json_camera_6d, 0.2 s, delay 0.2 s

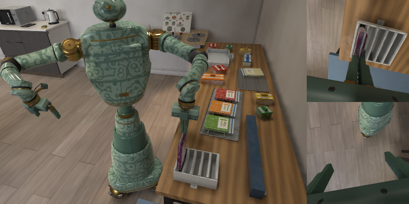R -534 66 1053, 12 59 80, 97 8 -21, 110. L 135 124 920, -1 89 46, 95 15 -27, 4. Base. Camera 1702, -6 -83 -55
{"right": {"position": [-0.534, 0.066, 1.053], "rotation": [0.184, -0.804, 0.565, 0.975, 0.076, -0.209], "gripper": 0.110}, "left": {"position": [0.135, 0.124, 0.920], "rotation": [0.310, -0.435, 0.845, 0.951, 0.152, -0.271], "gripper": 0.004}, "base": [0.000, 0.000, 0.000]}

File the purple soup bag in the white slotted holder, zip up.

{"right": {"position": [-0.534, 0.066, 1.053], "rotation": [0.184, -0.804, 0.566, 0.975, 0.076, -0.209], "gripper": 0.110}, "left": {"position": [0.137, 0.122, 0.924], "rotation": [0.310, -0.432, 0.847, 0.951, 0.152, -0.271], "gripper": 0.000}, "base": [0.000, 0.000, 0.000]}
